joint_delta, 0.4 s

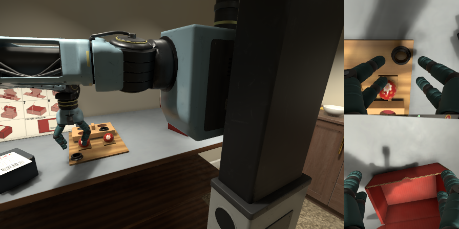R joints 113 70 -113 127 -85 84 142, 381 -253 155, 0 0 -100, -5 100 0, 112, tips 19 -66 131, 19 66 131, -19 66 131, -19 -66 131. L joints 105 84 -118 118 -96 75 123, 398 365 77, 4 0 -100, 1 100 0, 47, tips 18 31 131, 19 -32 131, -19 -31 131, -19 31 131. Torso joints 660. Base. Camera -303 352 385, 82 -48 -30, -49 -87 2

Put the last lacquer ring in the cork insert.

R500500500500500500500499t500500500i500500500m500500500r500500500 L476491486492483468506501t500501500i500499500m500498500r500501500 B500500500
